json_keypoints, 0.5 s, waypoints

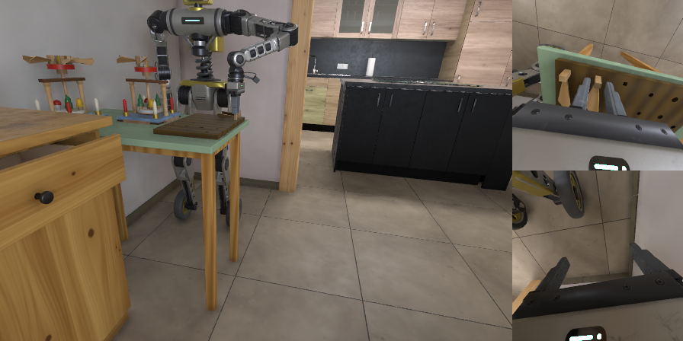R -143 -290 469, -7 5 -100, 6 -100 -5, 110. L 374 303 838, 0 0 -100, 100 0 0, 27. Base. Camera 1546 650 1032, -91 -19 -36, -22 97 4
{"right": {"points": [-134.5, -295.4, 588.9, -147.1, -225.1, 472.6, -139.5, -354.8, 466.1]}, "left": {"points": [373.1, 302.7, 958.4, 397.4, 302.7, 838.5, 350.0, 302.8, 838.3]}, "base": [0.0, 0.0, 0.000]}

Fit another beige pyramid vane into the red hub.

{"right": {"points": [-134.2, -295.4, 588.9, -146.9, -225.2, 472.6, -139.3, -354.8, 466.1]}, "left": {"points": [373.6, 301.7, 938.5, 397.7, 301.5, 818.6, 350.4, 301.8, 818.5]}, "base": [0.0, -0.1, 0.000]}
